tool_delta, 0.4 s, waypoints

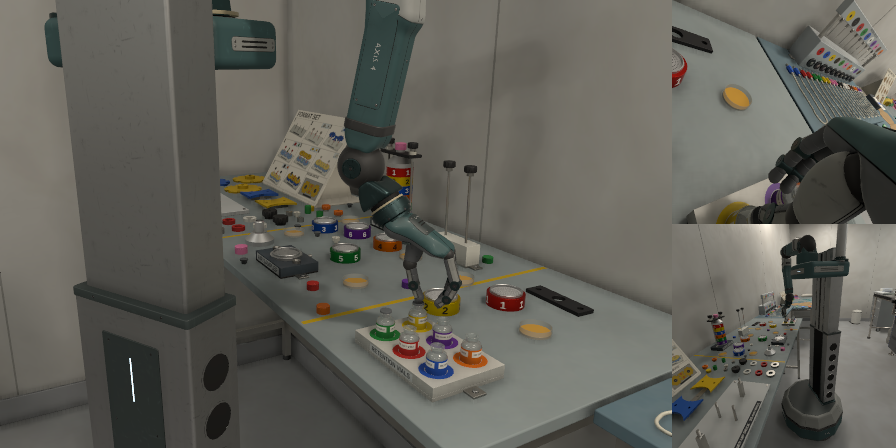R 155 364 878, 3 100 -1, 88 -3 -47, 20, tips 15 31 124, 24 65 125, 7 66 126. Base. Camera 444, 0 27 96, 100 -1 0

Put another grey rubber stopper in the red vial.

R558458478499499480511t500493500i500503500m500503500 B500500500
